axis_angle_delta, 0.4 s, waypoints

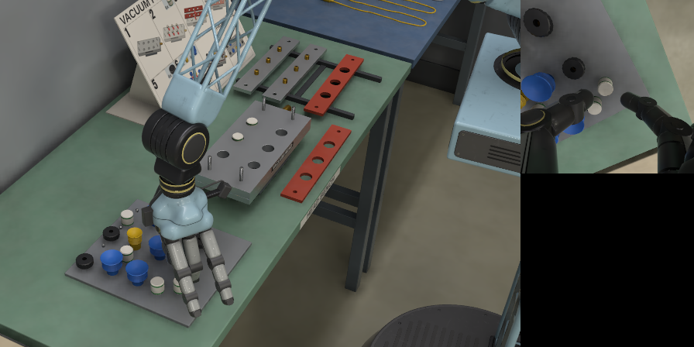R 574 484 66, -3 2 -100, -77 64 3, 34, tips 0 -30 176, 30 125 157, 0 28 178, -30 123 159. Base. Camera 105 1472 1144, 25 -75 -62, -93 -35 5

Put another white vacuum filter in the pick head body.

position: 0.1 -0.1 -3.5; rotation: 0.78 -0.59 -0.20 0.1; gripper: 3.4; thumb: 0.0 -0.1 0.0; index: 0.0 0.0 0.0; middle: 0.0 0.0 0.0; ring: 0.0 0.2 -0.2
base: 0.0 0.0 0.0
